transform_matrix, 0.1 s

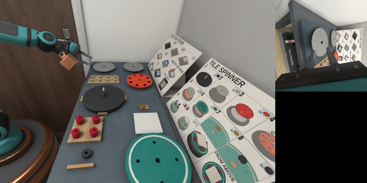R 632 43 84, 84 -8 -53, 53 -5 85, 36. Base. Camera 526 -763 422, 41 69 -59, 88 -46 7
matrix: 0.094 0.529 0.844 0.632 0.996 -0.045 -0.083 0.043 -0.005 0.848 -0.530 0.084; gripper: 0.036
base: 0.000 0.000 0.000

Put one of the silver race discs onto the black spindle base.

matrix: 0.094 0.533 0.841 0.644 0.996 -0.051 -0.079 0.043 0.001 0.845 -0.535 0.057
